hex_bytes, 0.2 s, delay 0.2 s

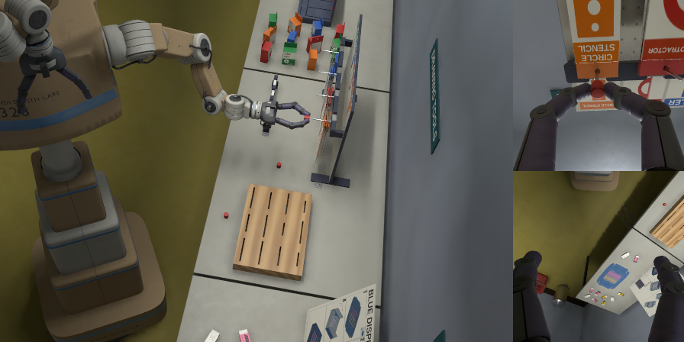R -382 1027 890, 3 100 -9, 93 0 36, 126, tips 0 -74 146, 0 74 147. L 264 1467 1250, 99 -3 -15, 15 0 99, 11, tips 0 13 145, 0 -14 146. Base. Camera 1729, 6 82 57, 100 -7 0

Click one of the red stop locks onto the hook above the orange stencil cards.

800800800800800800000800800800800800800800804812800800800FFF800800800800800800800800800
